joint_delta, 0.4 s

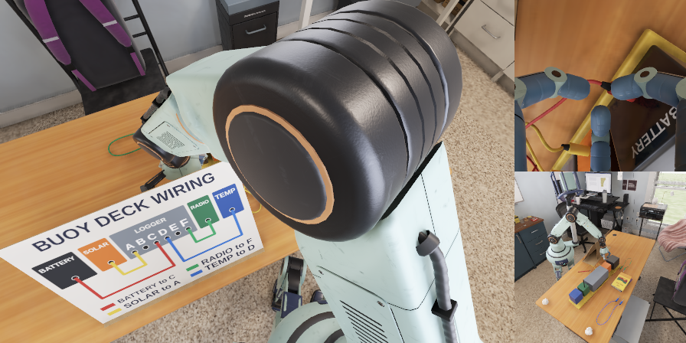R joints -62 34 102 -19 31 44, 224 481 72, 8 13 -99, 83 54 13, 22, tips 0 -18 133, 16 10 133, -17 10 133. Torso joints 174. Base. Head 17 66. Camera 35 228 680, 38 12 -92, 30 -96 0

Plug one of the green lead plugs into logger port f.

R486469431560591690499t500501500i500500500m501499500 B500500500
